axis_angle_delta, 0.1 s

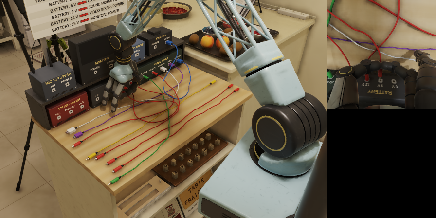R 771 -171 52, 6 -5 -100, 16 99 -4, 0, tips 0 -13 157, 30 95 176, 0 8 160, -30 96 176. Camera -56 687 832, 48 -66 -59, -81 -59 0

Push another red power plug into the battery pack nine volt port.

position: 0.6 -0.1 -1.4; rotation: -0.09 -1.00 0.05 0.5; thumb: 0.0 0.8 -0.5; index: 0.0 0.0 0.0; middle: 0.0 -1.3 -0.8; ring: 0.0 0.0 0.0
